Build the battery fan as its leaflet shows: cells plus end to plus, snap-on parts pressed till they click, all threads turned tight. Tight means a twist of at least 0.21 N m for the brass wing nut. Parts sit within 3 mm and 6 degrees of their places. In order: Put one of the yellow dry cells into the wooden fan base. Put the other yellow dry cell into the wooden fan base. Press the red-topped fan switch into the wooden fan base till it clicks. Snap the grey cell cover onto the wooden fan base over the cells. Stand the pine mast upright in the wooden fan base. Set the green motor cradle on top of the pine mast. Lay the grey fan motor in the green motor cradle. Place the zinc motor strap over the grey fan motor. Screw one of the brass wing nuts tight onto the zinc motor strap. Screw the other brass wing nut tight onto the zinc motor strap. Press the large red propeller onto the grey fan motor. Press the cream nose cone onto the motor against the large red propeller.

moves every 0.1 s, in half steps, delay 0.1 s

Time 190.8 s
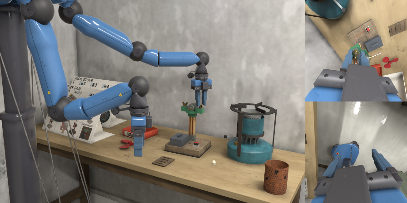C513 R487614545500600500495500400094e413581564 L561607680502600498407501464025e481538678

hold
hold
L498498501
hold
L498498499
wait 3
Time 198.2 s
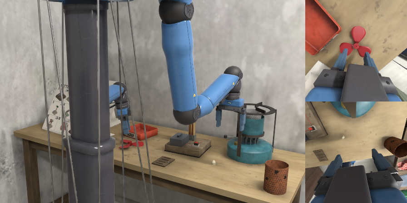C513 R582614611500600500584500446094e529581556 L466645689518598498494499400053e430582614

hold
hold
hold
hold
hold
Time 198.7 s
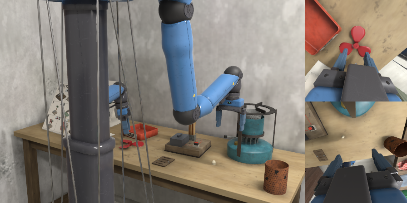C513 R583614610500600500584500446094e529581556 L466645688517598499494500400053e430582613

hold
hold
L503498497
L507500496
hold
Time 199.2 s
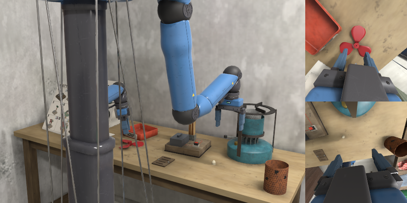C513 R582614610500600500584500446094e529581556 L467645688518598499494500400053e430582613

L501500499
hold
hold
hold
hold
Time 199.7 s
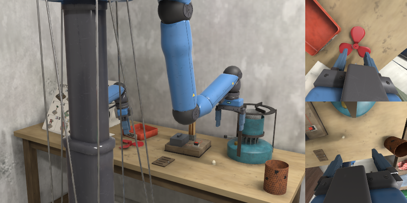C513 R582614610500600500584500446094e529581556 L467645688518598498494500400053e430582613

hold
hold
hold
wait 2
L506524500501500501500
L511548500503498500500
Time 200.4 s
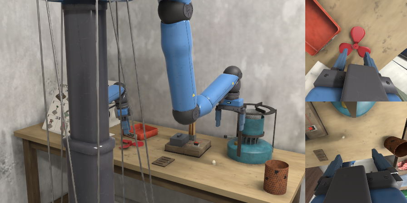C513 R582614610500600500584500446094e529581556 L467646688518598499494500400053e430582613

L513556501
L510552501
L506538500
L503522500
L503508500
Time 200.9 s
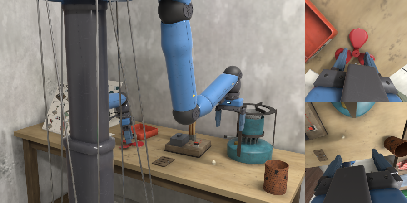C513 R582614610500600500584500446094e529581556 L470659688518598500495500400053e431582616

L501502499
hold
L499500499500500500461
hold
hold
hold
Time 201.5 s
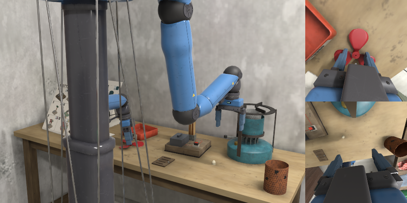C513 R582614610500600500584500446094e529581556 L470660688518598500495501400053e431582616

hold
hold
hold
hold
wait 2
R495480523507498493460 L501470501501500501500
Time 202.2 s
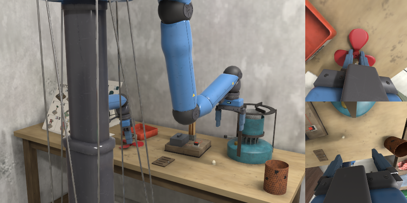C513 R582614610500600500584500446094e529581556 L470660688518598500495501400022e431582616

R490460551517498485460 L503442508507498498500
R481442576523496481460 L509434531525496491500
R475428591528494479460 L517434552543494483500
R468422599531494482460 L519426562556490481500
R465428602529494486460 L515422558563488485500
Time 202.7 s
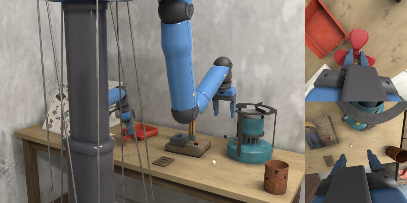C513 R578600629515597520586497448053e528580561 L473644696525594524500525403022e428583606

R464442603524492492460 L505434530562484501500
R464456606520492497469 L497446500560480515500
R466472603513494501500 L512450481559488517500
R469488597506496503500 L533450471556498514500
R472502600500498506500 L553446462555506508500
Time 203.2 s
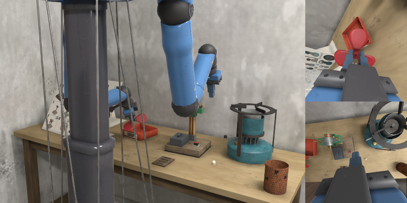C513 R568587657518591537589501453000e530576576 L475627699515566573506573432022e417582592

R472520608492498509500 L579438451555518500500
R475534608485500510500 L593436445549528494500
R480540594479502511500 L589448443539530490500
R484540581476504511500 L580458444532530489500
R485534563476504511500 L573462440527530489500
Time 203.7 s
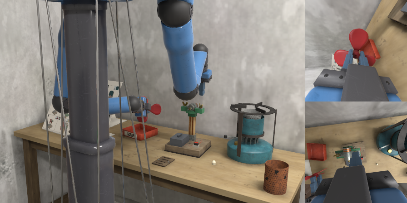C513 R561595685511596525588503453000e533561601 L497612685533528590501595470022e409581593

R484528543475504509500 L566466439522528491500
R485524530472504509500 L565470437520528491500
R488516519476504508500 L570470426518532490500
R492508506485502505500 L578466408519538488500
R496504499492502503500 L585488418520534491500
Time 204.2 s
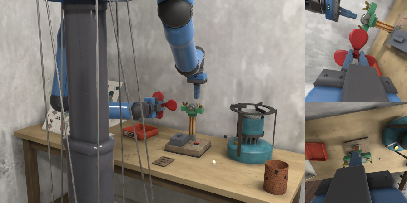C513 R557601695503600501586498449000e536542618 L516602666559506581505599489022e407580598

R500500497497500500500 L590520445515520495500
R501500499 L582540483509506503500
R501500499500500500500 L563546521504494507500
R501500501 L541536536502492507500
L522516532
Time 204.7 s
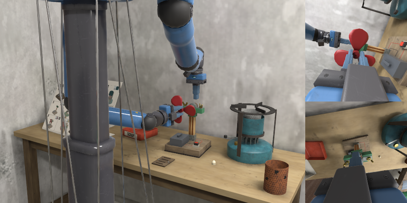C513 R557602695503600499586497449000e536541618 L537609660566497575505600499022e425583602

L508504518500498503500
hold
hold
hold
hold
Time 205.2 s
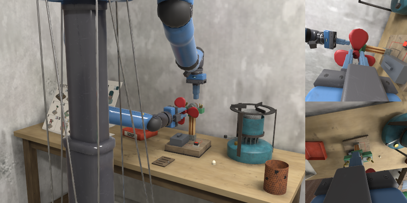C513 R557602695503600499586497449000e536541619 L538610663565498576503600500022e427583603

hold
hold
hold
hold
hold
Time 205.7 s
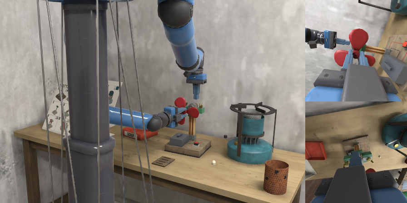C513 R557602695503600499586497449000e536541618 L538610663565498576503600500022e427583603

hold
R501498499
hold
hold
R499502499 L501500501
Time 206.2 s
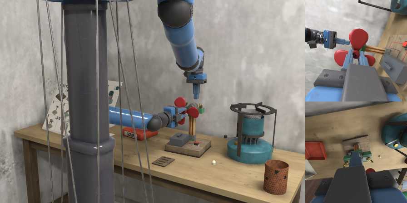C513 R557602695503600499586497449000e536541618 L538610663565498576503600500022e427583603

R499516499 L503498506
R500532500501498501500 L507498510500500503500
R501536499 L507500513
R501532499 L507500513
R500524500 L507498513
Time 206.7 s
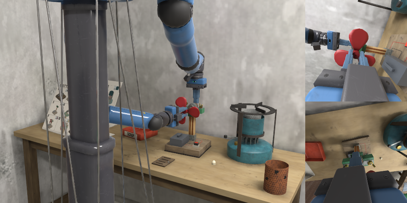C513 R557609695502600499587498450000e536541618 L540610666565499576502600500022e429583603

R500514500 L506498511
L505500510
L506500508
L506500508
L505498510
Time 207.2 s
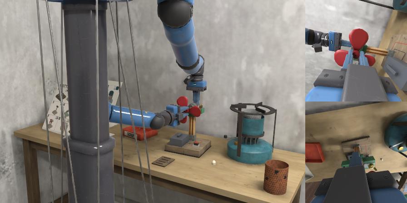C513 R557611695502600499586498450000e536540619 L542610669565499576502600500022e432583604

L503498506
R500500500
hold
hold
L503500506
L506500511
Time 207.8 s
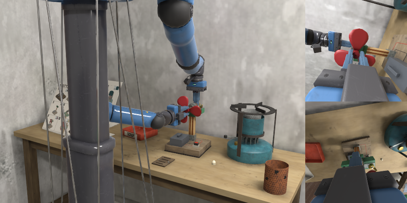C513 R557611695502600499586498450000e536540619 L542610669565499576502600500022e433582604

L506498511
L506500511
L506500511
R499500499 L506498511
R497500494 L506498511
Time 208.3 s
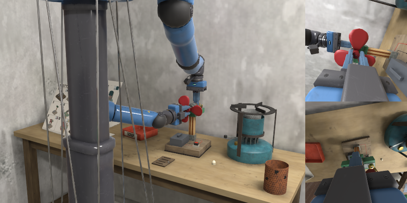C513 R557611695502600499586498450000e536540619 L544610673565499576502600500022e435582605

R495500490 L507500513
R493500487 L507500513
R490502482 L509498517499498499500
L509498517
hold
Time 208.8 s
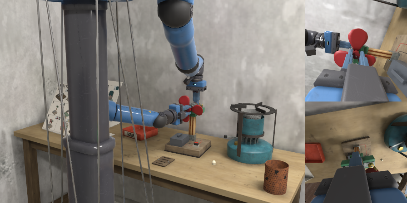C513 R557611694503600502586498450000e535545616 L545611674565499576502600500022e436582606

hold
R494506495 L503496506
R500506503 L498496496
R505502510 L498496493
R506494511 L495498490
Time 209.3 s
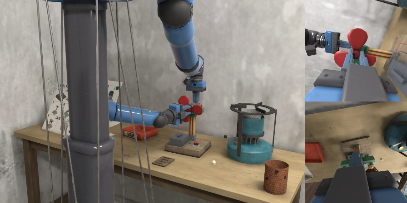C513 R557612695502600500586498450000e536540619 L545610674565500576502600499022e436582606

R500472503 L494498489
R496450496 L494498489
R496454493
R496470493
R498484496
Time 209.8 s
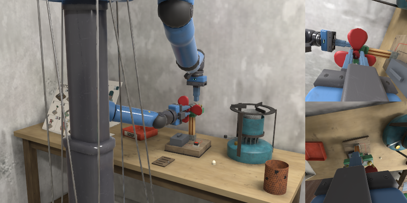C513 R557603695502600499587498450000e536542618 L544610672564499577502600500022e435582605

hold
hold
hold
L500498500
L503498506500502500513
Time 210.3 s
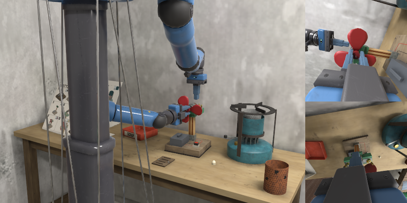C513 R557602695502600499587498450000e536541618 L544610673564499576502600499022e435582605

hold
R499498499
L500498500
hold
hold
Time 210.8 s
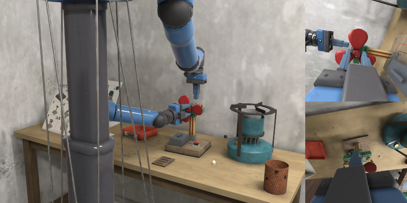C513 R557602695502600499586498450000e536542618 L545610673565499576502600499035e435582605

hold
hold
R508474515517500497540 L481500477
R514444529532500492540 L459498462499498499500
R515422525541500489540 L441484483493490493500
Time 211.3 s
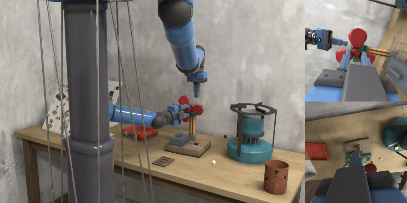C513 R559596698505599511586502450000e535546614 L540610669564499576502600499035e430583604

R516406518545498487540 L431470515487482485500
R521414495545498484539 L420468532482476481500
R531440458542498485500 L408468542477472478500
R536470427535498486500 L398466547471470475500
R534512406519500488500 L387468545467466474500
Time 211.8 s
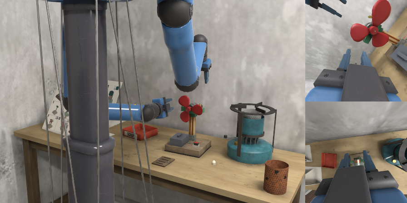C513 R566577692517586549588509454043e534565596 L517602678546506589523596481035e416582599

R529550393505502491500 L377472541464464471500
R523570390497502494500 L371476535461462469500
R521576393493502496500 L369478528457462467500
R519582398487504499500 L372478522454462462500
R515588402484504502500 L379472515455462458500
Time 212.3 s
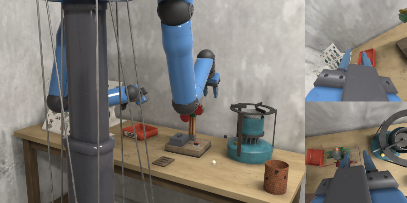C513 R572596662522586546587504452043e529578569 L481595687520534592560570461035e404579587

R511596406482504505500 L390464509458464455500
R507602413479506508500 L403456507459466450500
R503608421476506511500 L415450511459466450500
R498614429472504512500 L434450515456468456500
R492618438468502517500 L463466507450482469500
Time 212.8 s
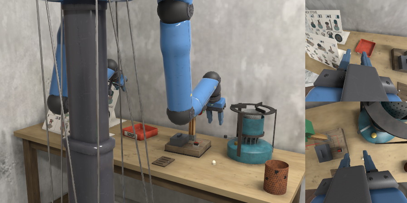C513 R573625639516595526585500448043e524582556 L456583689515562577592519467035e414579579

R490616447468502519500 L489484498448496482500
R487604455471502516500 L501492493460502493500
R487586461475502515500 L503496491474504498500
R491554472483502512500
R494526483492500506500 L498498496
